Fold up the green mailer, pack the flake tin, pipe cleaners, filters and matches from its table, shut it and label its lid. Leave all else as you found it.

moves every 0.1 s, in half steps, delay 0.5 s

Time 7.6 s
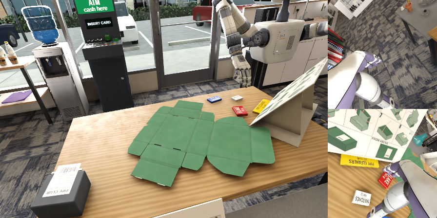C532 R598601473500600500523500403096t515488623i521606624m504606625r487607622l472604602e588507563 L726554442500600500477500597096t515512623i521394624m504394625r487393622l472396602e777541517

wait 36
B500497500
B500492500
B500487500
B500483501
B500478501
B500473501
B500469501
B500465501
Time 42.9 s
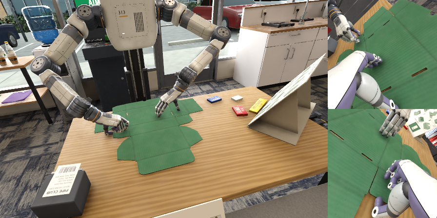C532 R433632413510599502596490526030t516516607i516577607m506543574r490540566l478539560e350560453 L494628449497600498596504529096t515515622i521394624m505395625r487393622l472396602e573550507

R512476498t499505498 Lt500490503
R515472500 Lm497494501
R519468501t498505497 Lt500490503
R525464503t498506497 Lm497494500
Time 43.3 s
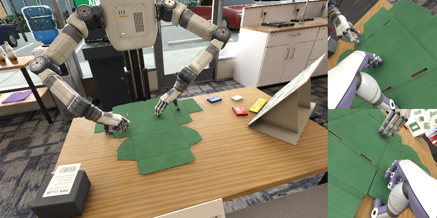C532 R434631413510600502596490525032t517513608i516577607m506543574r490540566l478539560e350559452 L494628449496600497596504529096t515515622i521394624m504396625r487393622l472396602e574550507

R531462504 Lt500489502m497494500
R541464506
R546470508 Lt500489503m497493500
R552476510
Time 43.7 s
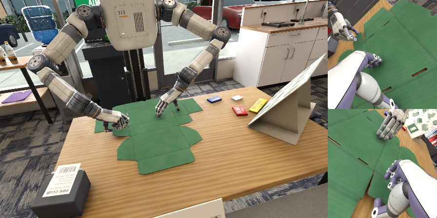C532 R435626413510600502596490525031t517514608i516577607m506543574r490540566l478539560e349557452 L494628449496600497596505529096t515514622i521394624m504395626r487393622l472396602e574550507

R556482510 Lt500490502
R559490508t499499500 Lt500492502m498494500
R559498508t500498500
R560508511t501497501e539512483 Lt500493501
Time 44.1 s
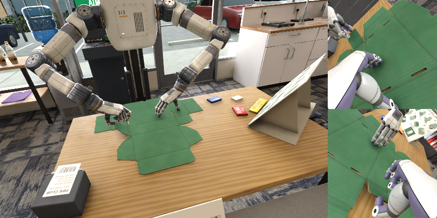C532 R439617414510600501596490525028t516518606i516577607m506543574r490540566l478539560e349554450 L495628449497600497596504529096t515514622i521394624m504394625r487393622l472396602e574550507

R560520511t501497501e543514485 Lt500494501
R555530509 Lt500495501
R548538508
R539544505
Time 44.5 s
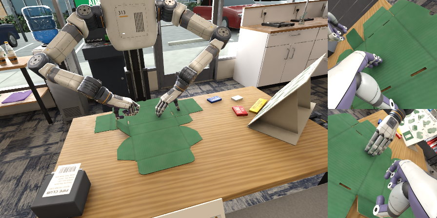C532 R449613417510599502596490526025t515520605i516577607m506543574r490540566l478539560e354556447 L495628449497600498596504529096t515513623i521394624m504394625r487393622l472396602e574550507

R527548502
R519546501
R512538498
R502502494 Lm497494500
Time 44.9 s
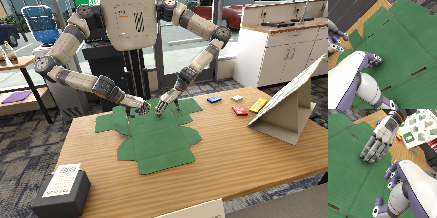C532 R462616420510599502596490526028t516517607i516577607m506543574r490540566l478539560e363559444 L495628449497600498596503529096t515513622i521394624m504393625r487393622l472396602e574550507

R490462492
R473430487 Lt499494501
R454422486 Lm498499501
R436430483
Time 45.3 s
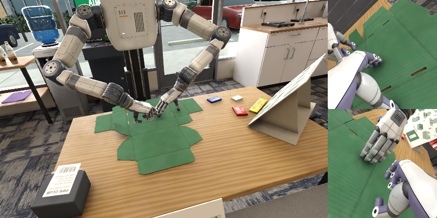C532 R469625422510599502596490526029t516517607i516577607m506543574r490540566l478539560e369564445 L495628449497600498596504529096t515513622i521394624m504394625r487393622l472396602e574550507

R421450483e432456509 Lt498494501m498501502
R409480496 Lm498502502
R405508512
R403526522 Lm499503502
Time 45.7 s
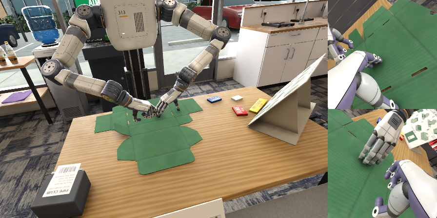C532 R467619421510599502596490526029t516517607i516577607m506543574r490540566l478539560e366561444 L495628449497600498596503529096t516514622i521394624m503390625r487393622l472396602e573550506

R406534525 Lm499504502
R407536528
R407536528 Lm499505501
R408534526 Lm499506501
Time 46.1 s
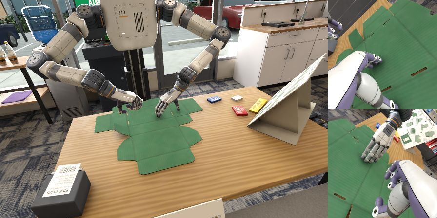C532 R451607420510599501596490526029t516517607i516577607m506543574r490540566l478539560e352553446 L495628449497600498596503529096t516513622i521394624m503390625r487393622l472396602e573550506

R408538526
R412540527 Lm500507502
R418544523
R447548513 Lt497493502m500508503
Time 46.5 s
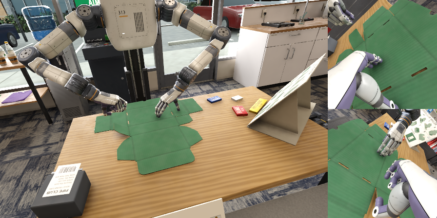C532 R430613426510599502596490525029t516517607i516577607m506543574r490540566l478539560e337548457 L495628449497600498596503529096t515514622i521394624m503390625r487393622l472396602e573550507

R477550504
R498542499 Lm500509503
R503530497e509514493 Lt497492502
R503518497e506504491 Lm500508503
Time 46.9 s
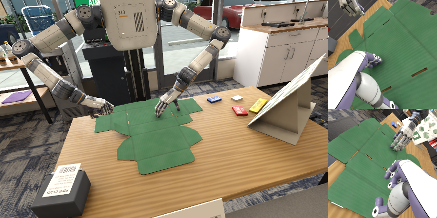C532 R411620432510599502596489526029t516517607i516577607m506543574r490540566l478539560e326541468 L494628449497600498596503529096t515515622i521394624m503391624r487393622l472396602e573550506

Re501500496 Lm500509503
hold
Lm501510503
hold
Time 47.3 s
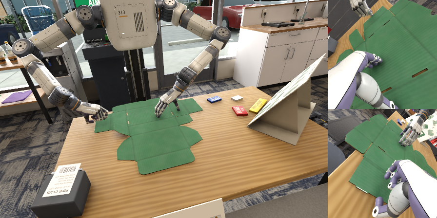C532 R403629434510599502596489526029t516517607i516577607m506543574r490540566l478539560e325542470 L494628449497600498595504530096t515516621i521394624m503392625r487393622l472396602e573550506

hold
R502502494 Lm501511503
R502504494
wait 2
Lt496492501m500512502
hold
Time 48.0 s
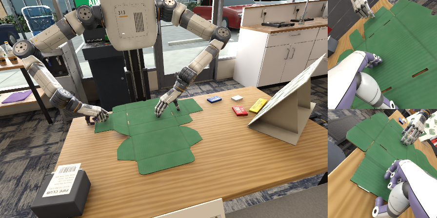C532 R403631435510599502596490526029t516517607i516577607m506543574r490540566l478539560e326543469 L494628448496600498595504530096t515516622i521394624m504392625r487393622l472396602e573550507

hold
Lt496491502m500513503
Lt496492502m501514503
hold
Lm501514503
